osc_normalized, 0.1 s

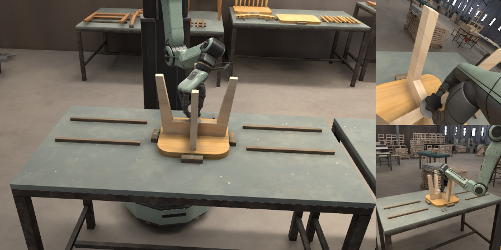R 545 40 124, 13 5 -99, 42 -91 1, 17, tips 10 31 147, 21 79 149, 8 54 75, -14 52 67. Base. Camera 1761 -193 753, -86 15 -49, 16 99 2

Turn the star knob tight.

[0.000, 0.000, 0.000, 0.006, -0.007, -0.031, 0.97, 0.000, 0.000, 0.000, 0.000, 0.000, 0.000, 0.000, 0.000, 0.000, 0.000, 0.000, 0.000, 0.000, 0.000, 0.000]
